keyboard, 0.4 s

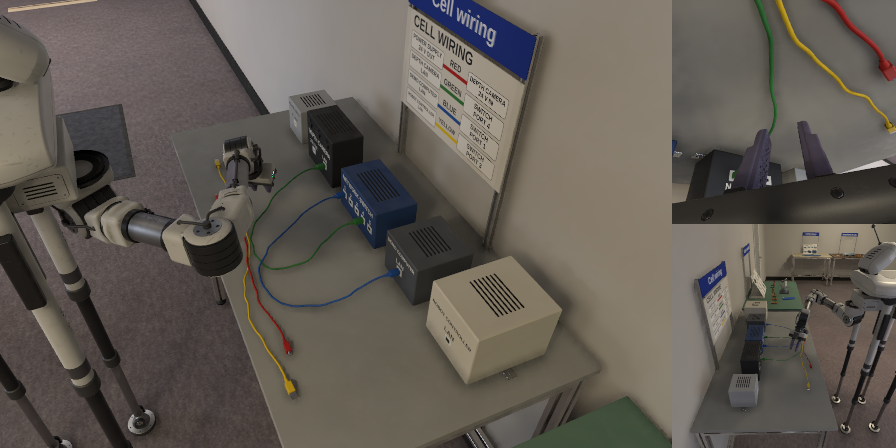R -206 917 1212, 11 86 51, -98 1 19, 30. Base. Camera 999, 0 66 76, 100 0 0

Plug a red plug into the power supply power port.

> a61 f9 w5 k1 q17
